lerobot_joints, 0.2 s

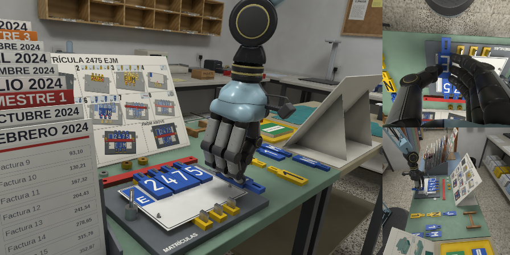R joints 0 36 18 128 -33 21 -57, 537 135 90, 0 -1 -100, -24 97 -1, 12, tips 0 -19 176, 30 17 178, 0 17 178, -30 16 179. Torso joints 624. Base. Camera 97 511 335, 82 -49 -29, -49 -87 9
{"j1.pos": 0.0, "j2.pos": 35.5, "j3.pos": 18.5, "j4.pos": 128.4, "j5.pos": -33.1, "j6.pos": 20.6, "j7.pos": -57.4, "grip.pos": 8, "thumb_x.pos": 0.0, "thumb_y.pos": -19.0, "thumb_z.pos": 176.1, "index_x.pos": 30.3, "index_y.pos": 16.5, "index_z.pos": 178.3, "middle_x.pos": 0.0, "middle_y.pos": 16.5, "middle_z.pos": 178.1, "ring_x.pos": -30.3, "ring_y.pos": 16.3, "ring_z.pos": 178.6, "t1.pos": 623.7, "forward.pos": 0.0, "left.pos": 0.0, "turn_left.pos": 0.0}

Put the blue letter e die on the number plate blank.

{"j1.pos": -5.6, "j2.pos": 36.0, "j3.pos": 19.1, "j4.pos": 126.6, "j5.pos": -31.0, "j6.pos": 22.0, "j7.pos": -53.8, "grip.pos": 0, "thumb_x.pos": 0.0, "thumb_y.pos": 12.9, "thumb_z.pos": 159.1, "index_x.pos": 30.3, "index_y.pos": -1.3, "index_z.pos": 170.4, "middle_x.pos": 0.0, "middle_y.pos": -1.2, "middle_z.pos": 170.9, "ring_x.pos": -30.3, "ring_y.pos": -1.6, "ring_z.pos": 170.6, "t1.pos": 624.1, "forward.pos": 0.0, "left.pos": 0.0, "turn_left.pos": 0.0}
